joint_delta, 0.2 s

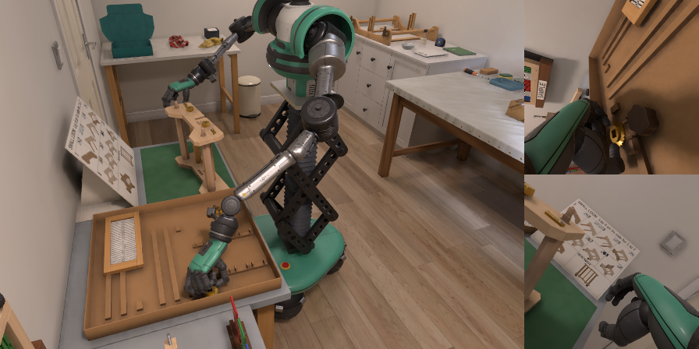R joints 28 72 -57 125 3 -38 71, 459 -202 163, 36 10 -93, 90 23 38, 34, tips 15 22 124, 24 71 125, 7 71 126, -10 41 66, -22 39 60. L joints 35 56 -51 50 32 -32 25, 494 637 11, -11 41 -90, -97 -26 0, 18, tips 17 -24 106, 17 -70 107, 6 -44 74, -10 -40 66, -21 -39 59. Torso joints 365. Base. Camera 565 1252 750, -27 -80 -54, -95 32 0

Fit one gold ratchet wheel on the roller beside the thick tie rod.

R500500500500500500500501t500500500i500500500m500500499r500500500l500500500 L501496500493499504499499t500500500i500499500m500500500r500500500l500500500 B500500500
